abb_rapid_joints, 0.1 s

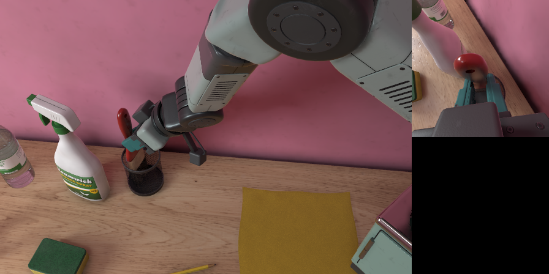R joints 45 49 -23 113 -29 -24 41, 268 -551 949, 30 -58 -76, -89 -45 -1, 22. Camera 476 -59 1583, -39 -50 -77, -78 63 0
MoveAbsJ [44.6,48.7,-23.1,113.0,-29.0,-23.7,40.9], vmax, fine, tool0;
g_MoveTo 21.9;

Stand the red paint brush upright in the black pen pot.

MoveAbsJ [44.6,48.9,-23.1,113.0,-28.9,-23.9,40.9], vmax, fine, tool0;
g_MoveTo 45.9;
